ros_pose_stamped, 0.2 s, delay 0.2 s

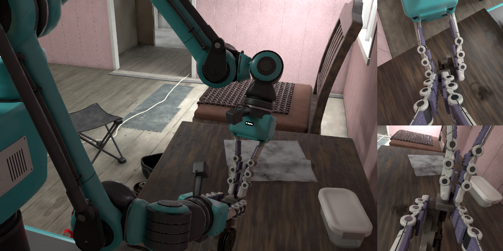R 608 98 632, 18 88 -44, 98 -20 1, 40. L 624 113 666, -9 -45 -89, -98 21 -1, 7. Camera 724 -502 1117, -29 85 -45, 95 32 0
right_pose: {position: {x: 0.6082, y: 0.0975, z: 0.6322}, orientation: {x: -0.657, y: -0.538, z: -0.412, w: 0.332}}
right_gripper: {position: 0.0402}
left_pose: {position: {x: 0.6237, y: 0.1127, z: 0.6656}, orientation: {x: 0.612, y: -0.756, z: 0.150, w: 0.178}}
left_gripper: {position: 0.0069}

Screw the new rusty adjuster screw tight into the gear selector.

right_pose: {position: {x: 0.6076, y: 0.0982, z: 0.6328}, orientation: {x: -0.656, y: -0.538, z: -0.412, w: 0.332}}
right_gripper: {position: 0.0306}
left_pose: {position: {x: 0.6239, y: 0.1121, z: 0.6656}, orientation: {x: 0.605, y: -0.761, z: 0.152, w: 0.178}}
left_gripper: {position: 0.0219}
